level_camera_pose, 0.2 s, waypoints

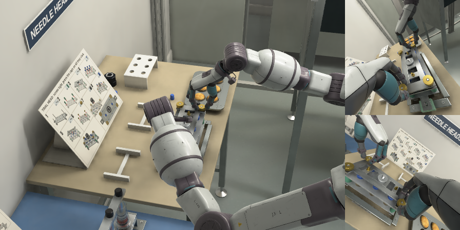R 87 1212 1519, 0 100 0, -98 0 18, 19, tips 21 38 153, 34 78 155, 9 77 154. L -50 1215 1329, -1 100 -1, -1 -1 -100, 19, tips 24 -37 154, 34 -75 155, 9 -78 155. Base. Camera 1349, -2 64 77, 100 3 0
R522803630500600500402500518019t500500500i500500500m500500500 L487804582499600499499499400019t500500500i500500500m500500500 B500500500

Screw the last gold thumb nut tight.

R522803630500600501432499573004t502513496i499492498m500494498 L487804582499600500440500420004t498485496i499506498m499507497
